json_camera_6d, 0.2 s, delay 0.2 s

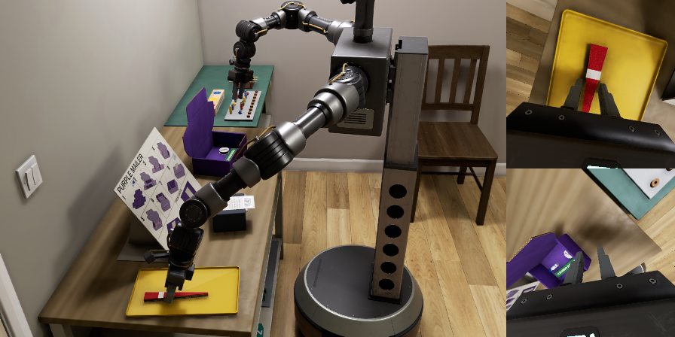R -68 -316 2170, -15 89 42, 70 -21 69, 26. L -235 353 1391, -30 83 48, -1 -51 86, 31. Base. Camera 1015, -5 -86 -50
{"right": {"position": [-0.068, -0.316, 2.170], "rotation": [-0.700, -0.401, 0.591, 0.697, -0.206, 0.687], "gripper": 0.026}, "left": {"position": [-0.235, 0.353, 1.391], "rotation": [-0.955, -0.249, -0.160, -0.012, -0.506, 0.862], "gripper": 0.031}, "base": [0.000, 0.000, 0.000]}

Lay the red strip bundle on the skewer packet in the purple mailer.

{"right": {"position": [-0.068, -0.316, 2.170], "rotation": [-0.700, -0.401, 0.591, 0.697, -0.206, 0.687], "gripper": 0.026}, "left": {"position": [-0.235, 0.353, 1.391], "rotation": [-0.955, -0.250, -0.161, -0.013, -0.505, 0.863], "gripper": 0.025}, "base": [0.000, 0.000, 0.000]}
